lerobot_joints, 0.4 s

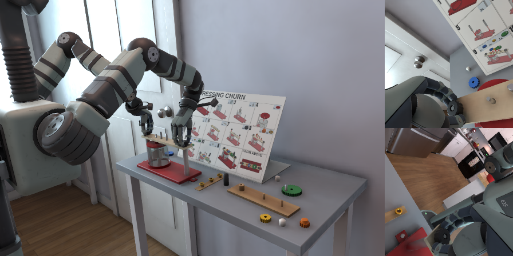R joints 131 -5 5 73 -28 -95 -155, 473 -151 137, 0 0 -100, -98 -18 0, 25, tips 13 20 104, 20 58 105, 5 57 105, -8 34 55. L joints 139 1 55 112 70 -8 40, 475 69 137, 1 0 -100, -87 -50 -1, 24, tips 13 -20 105, 20 -56 105, 5 -56 105, -8 -34 55. Torso joints 681. Base. Camera -184 -902 469, 66 70 -27, 72 -69 -7
{"right_j1.pos": 131.0, "right_j2.pos": -4.7, "right_j3.pos": 4.8, "right_j4.pos": 73.3, "right_j5.pos": -27.9, "right_j6.pos": -95.0, "right_j7.pos": -154.8, "right_grip.pos": 31, "right_thumb_x.pos": 13.1, "right_thumb_y.pos": 19.7, "right_thumb_z.pos": 104.2, "right_index_x.pos": 20.2, "right_index_y.pos": 57.7, "right_index_z.pos": 105.1, "right_middle_x.pos": 5.0, "right_middle_y.pos": 56.8, "right_middle_z.pos": 105.1, "right_ring_x.pos": -8.2, "right_ring_y.pos": 33.8, "right_ring_z.pos": 55.1, "left_j1.pos": 139.5, "left_j2.pos": 0.6, "left_j3.pos": 55.5, "left_j4.pos": 111.9, "left_j5.pos": 69.6, "left_j6.pos": -7.7, "left_j7.pos": 40.4, "left_grip.pos": 29, "left_thumb_x.pos": 12.8, "left_thumb_y.pos": -20.3, "left_thumb_z.pos": 104.5, "left_index_x.pos": 20.1, "left_index_y.pos": -56.4, "left_index_z.pos": 105.3, "left_middle_x.pos": 5.0, "left_middle_y.pos": -56.5, "left_middle_z.pos": 105.3, "left_ring_x.pos": -8.4, "left_ring_y.pos": -33.8, "left_ring_z.pos": 55.4, "t1.pos": 680.6, "forward.pos": 0.0, "left.pos": 0.0, "turn_left.pos": 0.0}

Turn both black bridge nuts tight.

{"right_j1.pos": 130.8, "right_j2.pos": -3.2, "right_j3.pos": 6.1, "right_j4.pos": 73.3, "right_j5.pos": -26.3, "right_j6.pos": -94.9, "right_j7.pos": -153.0, "right_grip.pos": 27, "right_thumb_x.pos": 12.8, "right_thumb_y.pos": 19.1, "right_thumb_z.pos": 104.1, "right_index_x.pos": 20.2, "right_index_y.pos": 51.3, "right_index_z.pos": 105.1, "right_middle_x.pos": 5.0, "right_middle_y.pos": 55.7, "right_middle_z.pos": 105.5, "right_ring_x.pos": -8.2, "right_ring_y.pos": 33.8, "right_ring_z.pos": 55.3, "left_j1.pos": 139.7, "left_j2.pos": 1.7, "left_j3.pos": 55.3, "left_j4.pos": 113.0, "left_j5.pos": 68.2, "left_j6.pos": -6.2, "left_j7.pos": 38.2, "left_grip.pos": 7, "left_thumb_x.pos": 14.4, "left_thumb_y.pos": -37.4, "left_thumb_z.pos": 99.8, "left_index_x.pos": 18.9, "left_index_y.pos": -47.2, "left_index_z.pos": 103.2, "left_middle_x.pos": 5.1, "left_middle_y.pos": -47.6, "left_middle_z.pos": 102.3, "left_ring_x.pos": -8.4, "left_ring_y.pos": -33.8, "left_ring_z.pos": 53.4, "t1.pos": 680.6, "forward.pos": 0.0, "left.pos": -0.1, "turn_left.pos": 0.0}
